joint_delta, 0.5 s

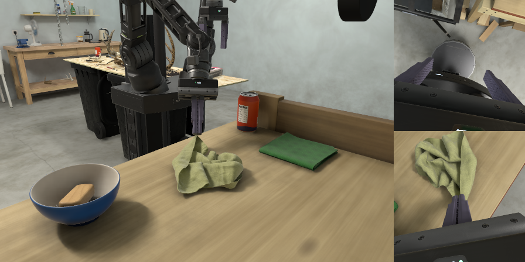R joints 0 22 -7 109 -71 39 87, 584 -376 55, 38 -41 -83, -69 -72 4, 1. L joints -92 9 -47 107 -8 81 47, 320 -11 241, 0 0 -100, 0 -100 0, 110. Torso joints 595. Camera 1108 -916 339, -65 67 -36, 72 70 0

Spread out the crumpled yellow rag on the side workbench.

R445513498573435514638499 L500500500500500500500500
